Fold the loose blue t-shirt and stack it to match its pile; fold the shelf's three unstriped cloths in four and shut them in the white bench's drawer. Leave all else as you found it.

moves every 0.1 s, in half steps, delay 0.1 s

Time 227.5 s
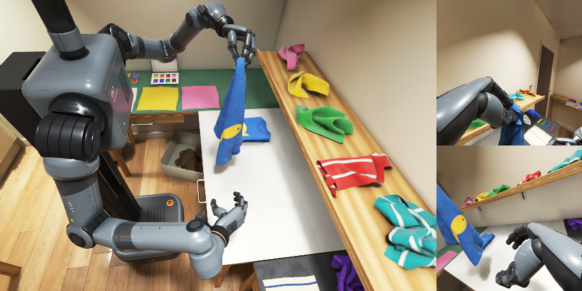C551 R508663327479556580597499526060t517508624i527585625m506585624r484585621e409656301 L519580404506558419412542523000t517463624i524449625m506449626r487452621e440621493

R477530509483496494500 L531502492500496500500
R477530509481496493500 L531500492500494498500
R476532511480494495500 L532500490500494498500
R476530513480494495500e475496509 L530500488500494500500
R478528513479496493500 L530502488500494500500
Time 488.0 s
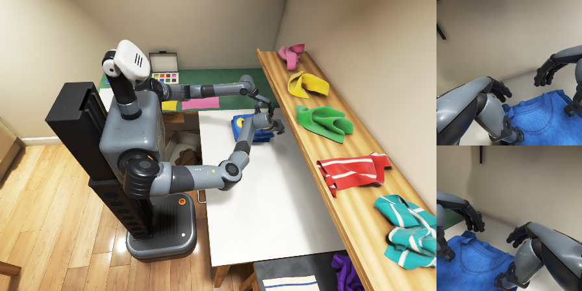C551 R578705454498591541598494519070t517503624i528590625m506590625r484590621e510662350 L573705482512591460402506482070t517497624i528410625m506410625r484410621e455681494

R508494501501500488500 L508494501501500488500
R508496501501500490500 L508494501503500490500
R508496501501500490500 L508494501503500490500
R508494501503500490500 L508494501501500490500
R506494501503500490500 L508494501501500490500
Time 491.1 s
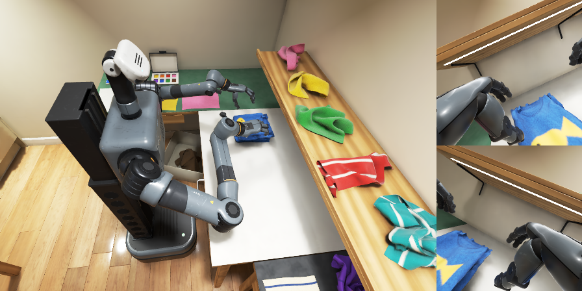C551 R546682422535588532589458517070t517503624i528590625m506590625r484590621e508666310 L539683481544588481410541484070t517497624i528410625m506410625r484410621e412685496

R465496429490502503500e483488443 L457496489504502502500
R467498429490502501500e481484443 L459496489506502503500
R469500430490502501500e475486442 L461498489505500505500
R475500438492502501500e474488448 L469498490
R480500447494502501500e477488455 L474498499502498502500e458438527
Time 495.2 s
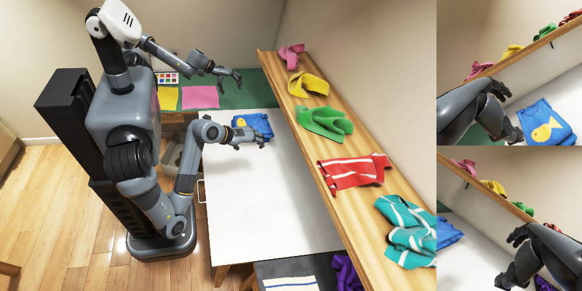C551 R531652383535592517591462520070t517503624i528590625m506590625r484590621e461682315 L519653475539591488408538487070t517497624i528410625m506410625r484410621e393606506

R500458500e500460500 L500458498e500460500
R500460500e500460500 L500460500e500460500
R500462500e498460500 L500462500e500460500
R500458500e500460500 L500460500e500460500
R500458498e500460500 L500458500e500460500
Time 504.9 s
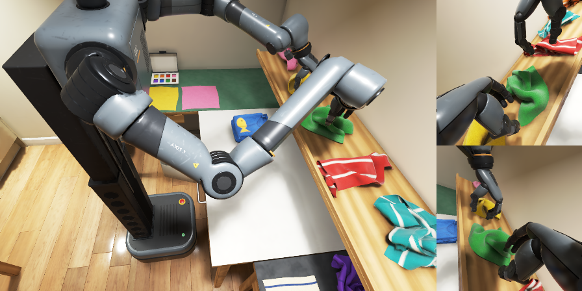C551 R592605371505599509561490579038t517520624i526574625m506574624r485575621e503598315 L583613414501600500405501531038t517481624i526426625m506426624r485426621e489564481

R544530500492480503500 L508508499500500502500
R540530499494482503500 L508506499
R536530501494484503500 L506506497
R534528502494484501500 L506506497
R530524502494486501500 L506504499
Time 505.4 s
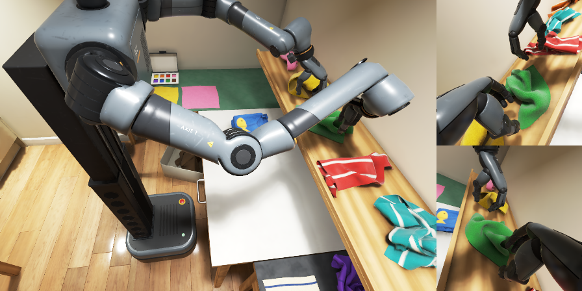C551 R603614370501600503546497589038t517520624i526574625m506574624r485575621e511586323 L585615413500600500405500531038t517481624i526426625m506426624r485426621e491565479

R524520501494488501500 L504504499
R514512502
hold
hold
hold
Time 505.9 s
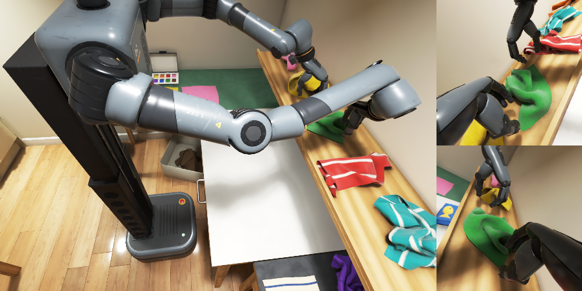C551 R606617371500600500541500591038t517520624i526574625m506574624r485575621e514580328 L586616413500600500405500531038t517481624i526426625m506426624r485426621e491565478

hold
hold
R502508502 L502508502500506500500
R502516502 L502516500500512500500
R500520504500502500500 L500520498500514500500
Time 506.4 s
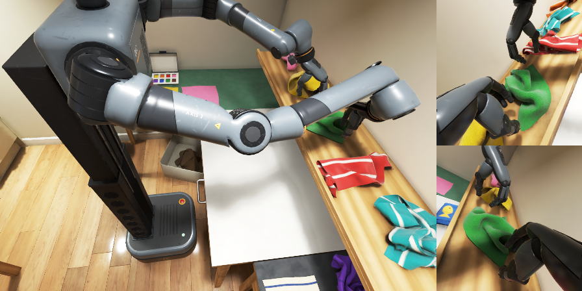C551 R607618371500600500541500591038t517520624i526574625m506574624r485575621e514580329 L586617413500600500406501535038t517481624i526426625m506426624r485426621e491566478

R500524502500504500500 L500522498500516500500
R500524502500504500500 L500524498500518502500
R502522502 L500524500500518500500
R500522500500502500500 L500524500500514500500
R500522500 L500524502500510500500
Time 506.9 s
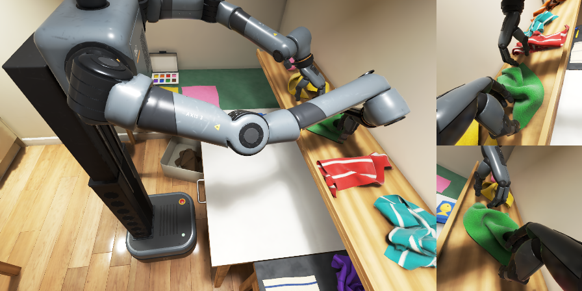C551 R607625371500600500544500590038t517520624i526574625m506574624r485575621e513582330 L586624413500600500413500549038t517481624i526426625m506426624r485426621e491568477

R500520502 L500522500
R500516502 L500518500
R500514502 L498514500
R501510504 L498512500
R506506513 L500510500
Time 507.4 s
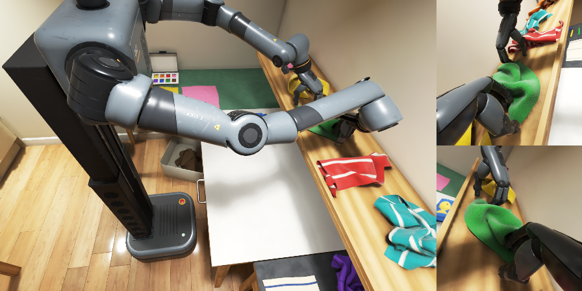C551 R607629372500600500544500590038t517520624i526574625m506574624r485575621e513583331 L586629413500600500414500551038t517481624i526426625m506426624r485426621e491571476

R508506517 L500508500
R510504519 L500506502
R508504517 L500506502
R505502511 Li500500499
hold
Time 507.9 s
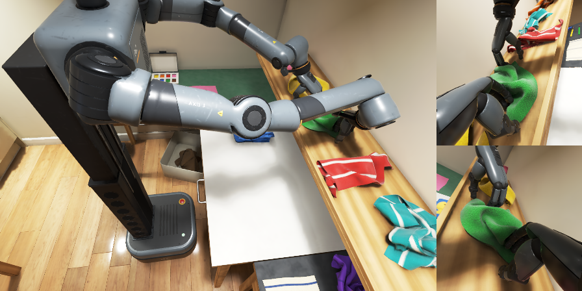C551 R609630376500600500544500590037t517520624i526573625m506574624r485575621e514577338 L586630413500600500414500551038t517480624i526426625m506426624r485426621e491571476

hold
hold
hold
R502504500 L500504502
R502504500500502500500 L500506500i500500501
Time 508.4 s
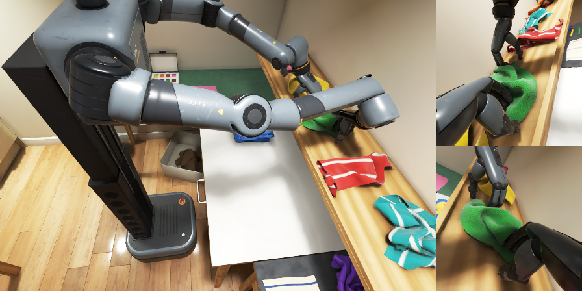C551 R609630376500600500544500590037t517520624i526573625m506574624r485575621e514576338 L586630413500600500414500551038t517480624i526426624m506426624r485426621e491571476

R502506502 L502506500502500502500
Ri500502500 L502506500
R502506500498500502500
hold
R502508500
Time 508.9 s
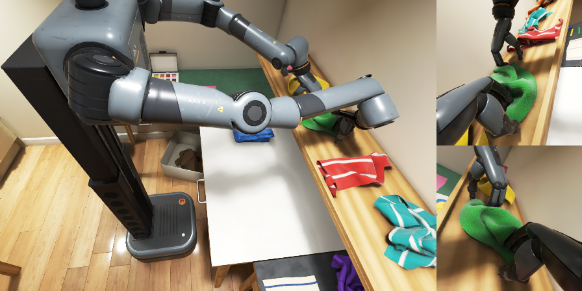C551 R609630376500600500545500589037t517519624i526573624m506574624r485575621e515575339 L586630413500600500414500551038t517480624i526426625m506426624r485426621e491571475

R502508500i500502501 L500510500
R502508500 L502510500
L502508500
hold
Ri500503500
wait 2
Rt500505500i500496500m500495500r501494499 Lt500495500i499506500m500505500r500505500
R500508498
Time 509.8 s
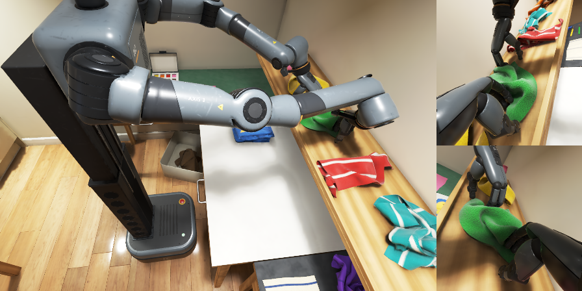C551 R609630376500600500545500589036t517520624i526573624m506573624r485574621e515574340 L586630413500600500414500551037t517480624i526426625m506427624r485427621e491571475

R500508496t500505500m500495500r501494500 Lt500495500m500505500r500505500
R499508494t500504500i500496500m500495500r500495500 Lt500496500i499507499m500505500r500505500
R499508494t500504500i500496500m500495500r500495500 Lt500496500i499507500m500505500r500505500
R499506494t500504500i500496500m500495500r500495500 Lt500496500m500505500r500505500
R499506494t500504500i500496500m500495500r500495500 Lt500496500i499505500m500505500r500505500
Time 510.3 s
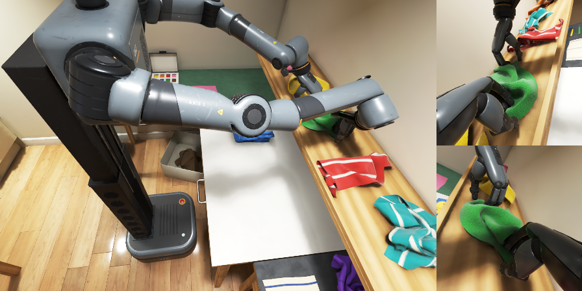C551 R609631376500600500545500589022t517527624i525567624m506566624r486565621e514577337 L586630413500600500414500551022t517473624i525434625m506435624r486435621e491571475

R499506494t500504500i500496500m500495500r500495500 Lt500496500i499507499m500505500r500505500
R499506494t500504500i500496500m500495500r500495500 L500510502t500496500i499507499m500505500r500506500
R499506494t500505500i500496500m500495500r500495500 Lt500495500i499506500m500505500r501506500
R499506496t500505500i500496500m500495500r500495500 Lt500495500i500505500m500505500r501506500
R499508496t500505500i500496500m500495500r500495500 Lt500495500m500505500r501506500
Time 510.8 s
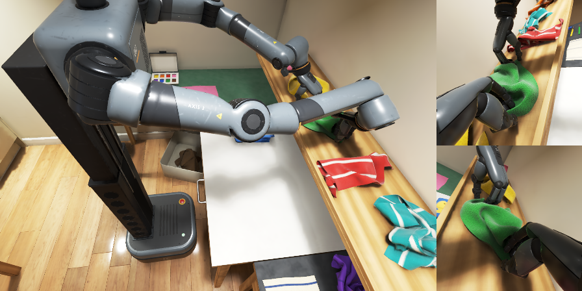C551 R608631374500600500545500589010t517534624i525561624m506559625r487557621e514579336 L586630413500600500414500551009t517467624i525440625m506442625r487444621e491571475

R499508496t500505500i500496500m500495500r500495500 Lt500494500i500500499m500505500r501506500
R497508494t500505500i500496500m500495500r500495500 L500508502t500494500m500505500r501506500
Rt500505500i500495500m500495500r500495500 Lt500493499m500506499r500505499
R500510496t500506500i500495500m500495500r500495500 L500508500t500496499m500507499
R500510496t500507500i500495500m500494500 Lt500490497i500503499m500504498r500498500
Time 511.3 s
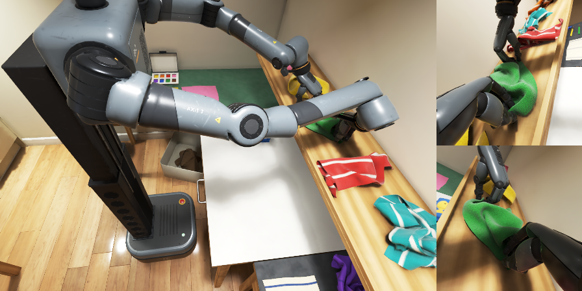C551 R608631374500600500545500589000t517538625i524555625m506554625r487550621e513580335 L586630413500600500414500551006t517465625i525439625m506446626r487452621e491571475

Rt500508499i499494500m500499499 Lt502475490i499511496m500508495r500498500
Rt500503499i499494500 Lt505462482i498519493m500511493
Rt500507498i500497499m500496498 Lt506460479i498520492m500514493
Rt502520493i499492496m500491497 L502508500
Rt504534485i499486493m500487495
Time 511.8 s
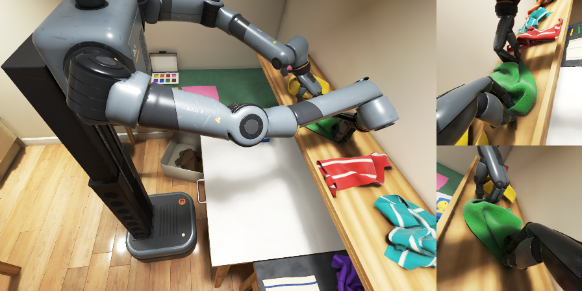C551 R608631374500600500545500589000t517540625i524549624m506554626r487548621e513581334 L586630413500600500414500551001t517461624i524443624m506445626r487450621e491571475

Rt506544477i498481489m500484493
Rm500485492 Lt506462479
Ri498480489
hold
Rt508537480m500487493
R502510498508500497500t507530484i499483491m500491494r500503500
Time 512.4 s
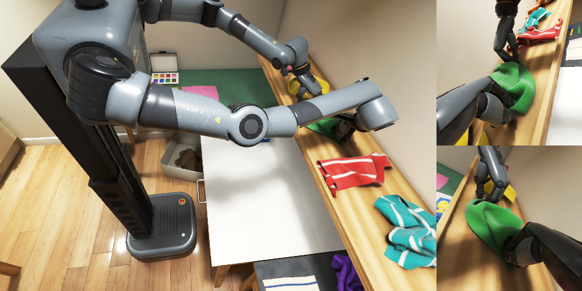C551 R608631374500600500545500589000t515547623i524551625m506551625r487548621e513581334 L586630413500600500414500551001t517461624i524443624m506445626r487450621e491571475

R502510498519500492500t503505496i500502499m500507500r499511501
R500508498526500489500t502483501i502516500m500519500r498521501
R502506500528500487500t501474501i502519500m500521500r498525501
R502504500521500491500t502471501i502517500m500520500r498517499
R504506502t501470499i501513499 Li499518491
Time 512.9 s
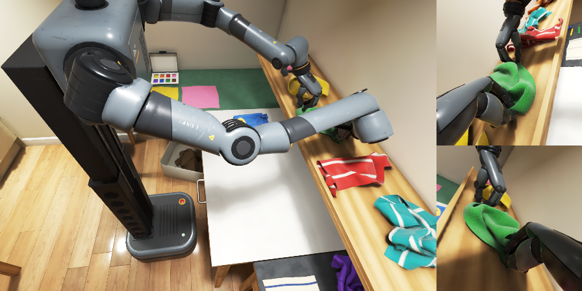C551 R608631374509598519544479587016t517536623i525567625m506569625r485570622e509591327 L586630413500600500414500551001t517461624i524443624m506445626r487450621e491571475

R503508504t501474499i501506500m500504500
R505510507t500477499i500503500
R505510507498500502500t500490501i500500501r500498500
R505510505t500512500i499493499m500497499r500496500
R505510505498500502500t501529496i499486497m500493498
